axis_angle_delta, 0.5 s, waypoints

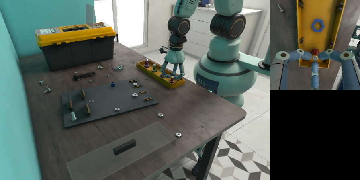R 251 -48 33, 0 -1 -100, -90 44 0, 19, tips 0 -18 132, 15 9 133, -15 8 132. Base. Camera 835 505 453, -46 -71 -53, -83 55 -1

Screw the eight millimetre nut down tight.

position: 0.0 0.0 0.0; rotation: -0.18 0.50 -0.84 0.3; gripper: 0.9; thumb: 0.0 0.5 0.0; index: -0.5 -0.3 0.0; middle: 0.4 -0.2 0.0
base: 0.0 0.0 0.0
